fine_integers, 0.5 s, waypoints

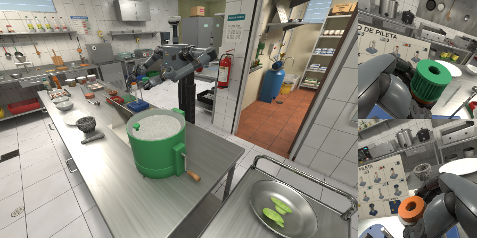R 580 -30 230, 17 80 -57, 98 -20 0, 49, tips 17 14 124, 27 80 125, 6 79 124, -13 42 57. L 585 201 274, 15 -80 -58, -98 -18 0, 49, tips 17 -13 123, 26 -79 125, 6 -78 125, -14 -43 56. Base. Camera 1233 1224 656, -60 -61 -51, -70 71 -3
58034,-2994,22956,-18332,-14874,-9538,4937,1728,1354,12376,2653,7962,12465,560,7920,12444,-1346,4184,5682,58509,20074,27353,18188,-15077,9396,4905,1656,-1268,12342,2645,-7879,12487,560,-7765,12509,-1360,-4319,5612,0,0,0

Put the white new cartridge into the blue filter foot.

58038,-2931,22045,-18345,-14877,-9542,3438,1828,3554,11976,2557,6899,12354,560,6753,12162,-1341,4236,5678,58475,20062,27396,18186,-15077,9400,3398,1858,-3361,12045,2743,-6813,12322,360,-6675,12217,-1344,-4276,5650,-2,-2,0
